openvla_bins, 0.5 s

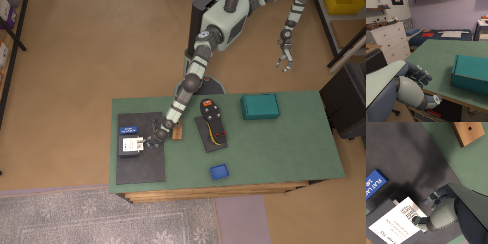R -220 119 1457, -88 25 40, 46 30 84, 19, tips 13 17 104, 13 61 105, 5 36 63, -9 34 56. L 620 -343 1617, -46 75 47, -76 -61 23, 34, tips 12 -16 104, 17 -62 106, 3 -62 106, -11 -63 102. Base. Camera 1492, 5 -38 -92

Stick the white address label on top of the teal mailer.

120 130 130 128 128 128 29 128 132 128 128 123 128 128 128 128 128 128 128 128 128 128 128 128 128 106 128 128 128 128 128 128 128 128 128 128 128 128 128 128 128
